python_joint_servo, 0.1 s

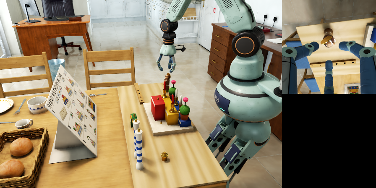R joints 46 23 123 12 30 -109, 267 -292 162, 1 1 -100, 60 80 1, 49, tips 0 -32 146, 28 16 146, -28 16 147. Torso joints 284. Base. Camera 636 922 663, -15 -87 -47, -98 18 -2
arm.servo_j([0.807, 0.395, 2.139, 0.206, 0.532, -1.903])
arm.gripper.move(0.049)
arm.move_thumb(0.000, -0.032, 0.146)
arm.move_index(0.028, 0.016, 0.146)
arm.move_middle(-0.028, 0.016, 0.147)
torso.move(0.284)
base.move(0.000, 0.000, 0.000)

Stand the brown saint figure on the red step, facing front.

arm.servo_j([0.805, 0.411, 2.140, 0.210, 0.513, -1.909])
arm.move_thumb(0.000, -0.033, 0.146)
arm.move_middle(-0.028, 0.016, 0.146)
